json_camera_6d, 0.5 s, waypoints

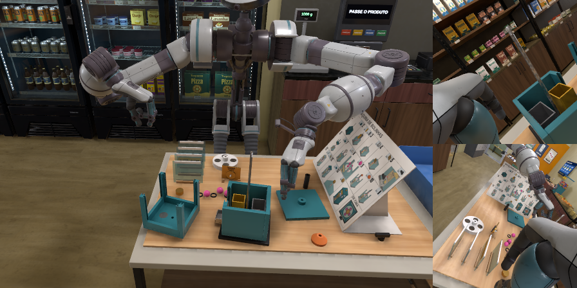R -268 -82 1164, 3 87 49, 98 6 -17, 9, tips 21 38 153, 23 79 155, 9 54 93. L 217 142 981, -12 97 23, 34 -17 92, 33, tips 21 -21 153, 21 -95 155, 8 -54 93. Base. Camera 764, 1 -87 -50
{"right": {"position": [-0.268, -0.082, 1.164], "rotation": [0.177, -0.485, 0.856, 0.984, 0.061, -0.169], "gripper": 0.009, "thumb": [0.021, 0.038, 0.153], "index": [0.023, 0.079, 0.155], "middle": [0.009, 0.054, 0.093]}, "left": {"position": [0.217, 0.142, 0.981], "rotation": [-0.930, -0.193, 0.311, 0.344, -0.171, 0.923], "gripper": 0.033, "thumb": [0.021, -0.021, 0.153], "index": [0.021, -0.095, 0.155], "middle": [0.008, -0.054, 0.093]}, "base": [0.000, 0.000, 0.000]}

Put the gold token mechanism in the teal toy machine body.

{"right": {"position": [-0.126, -0.031, 1.166], "rotation": [-0.419, -0.269, 0.868, 0.878, -0.363, 0.311], "gripper": 0.008, "thumb": [0.022, 0.038, 0.153], "index": [0.023, 0.079, 0.155], "middle": [0.009, 0.054, 0.093]}, "left": {"position": [0.217, 0.142, 0.981], "rotation": [-0.930, -0.194, 0.311, 0.345, -0.170, 0.923], "gripper": 0.033, "thumb": [0.021, -0.022, 0.153], "index": [0.021, -0.096, 0.154], "middle": [0.008, -0.054, 0.093]}, "base": [0.000, 0.000, 0.000]}
